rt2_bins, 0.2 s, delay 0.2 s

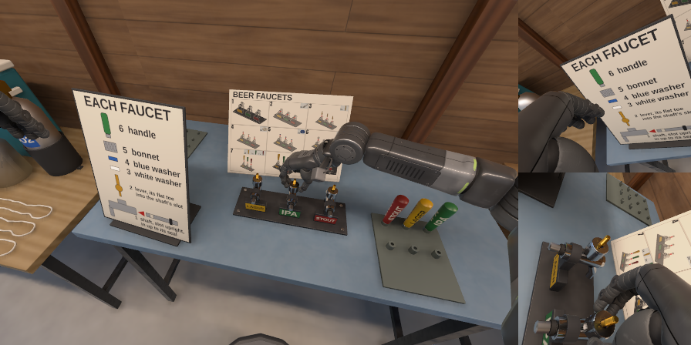R 479 -186 125, -1 -1 -100, 73 69 -1, 27, tips 15 27 124, 25 68 125, 6 70 125, -10 43 56, -22 42 51. L 342 270 423, 0 0 -100, -100 0 0, 96, tips 15 12 123, 21 -106 124, 4 -106 125, -13 -107 122, -28 -104 102. Base. Head -9 45. Camera 72 -13 619, 69 -11 -71, -16 -99 0

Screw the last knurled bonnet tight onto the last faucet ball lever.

0 129 127 128 129 128 197 183 128 126 128 128 128 128 128 128 128 128 127 130 128 127 129 128 128 128 128 128 128 0 128 128 128 128 128 128 128 128 128 128 128 128 128 128 128 128 128 128 128 128
